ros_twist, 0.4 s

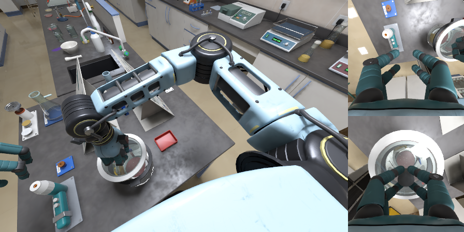R 337 62 1106, 0 0 -100, 91 -42 0, 4, tips 19 -10 130, 19 11 130, -19 12 129, -19 -12 130. L 350 270 1221, 0 0 -100, -8 -100 0, 25, tips 18 21 131, 19 -21 131, -19 -21 131, -19 21 131. Base. Camera 119 -30 1543, 52 -26 -81, -45 -89 0

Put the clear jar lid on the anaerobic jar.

right_twist: {linear: {x: -0.010, y: -0.023, z: -0.073}, angular: {x: 0.05, y: -0.02, z: 0.00}}
right_gripper: {position: 0.000}
right_thumb: {thumb_x: 0.000, thumb_y: 0.000, thumb_z: 0.000}
right_index: {index_x: 0.000, index_y: 0.000, index_z: 0.000}
right_middle: {middle_x: 0.000, middle_y: 0.000, middle_z: 0.000}
right_ring: {ring_x: 0.000, ring_y: 0.000, ring_z: 0.000}
left_twist: {linear: {x: -0.001, y: 0.001, z: 0.000}, angular: {x: 0.00, y: 0.00, z: 0.00}}
left_gripper: {position: 0.025}
left_thumb: {thumb_x: 0.000, thumb_y: 0.000, thumb_z: 0.000}
left_index: {index_x: 0.000, index_y: 0.000, index_z: 0.000}
left_middle: {middle_x: 0.000, middle_y: 0.000, middle_z: 0.000}
left_ring: {ring_x: 0.000, ring_y: 0.000, ring_z: 0.000}
cmd_vel: {linear: {x: 0.000, y: 0.000}, angular: {z: 0.000}}
